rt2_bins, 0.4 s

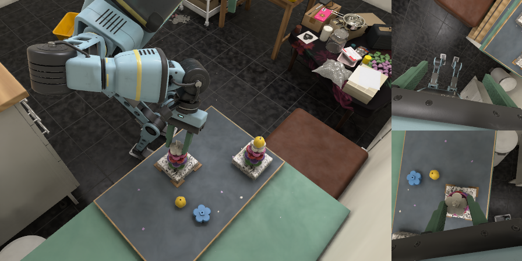R 435 -454 131, 0 -45 -89, -100 1 0, 41. L 431 -35 345, 0 0 -100, 0 -100 0, 110. Base. Camera 648 -824 835, -22 52 -83, 90 42 2

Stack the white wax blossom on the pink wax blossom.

0 128 128 126 128 128 128 184 128 128 128 128 128 128 0 128 128 128
